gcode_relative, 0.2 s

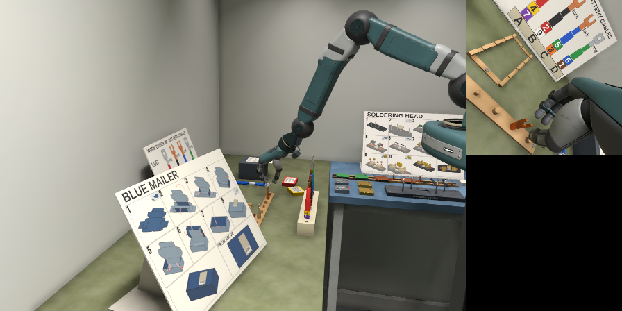R 564 -309 900, -6 -20 -98, 96 -28 0, 17, tips 15 31 124, 23 63 125, 6 63 125. Base. Camera 657 1064 1339, 3 -97 -25, -100 -3 0

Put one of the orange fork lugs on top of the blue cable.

G91 G1 X4.6 Y3.6 Z-14.3 A0.0 B0.0 C0.5 S12.0
M100 (thumb) 0.0 3.9 0.0
M100 (index) 0.0 -3.0 0.0
M100 (middle) 0.0 -4.9 0.0
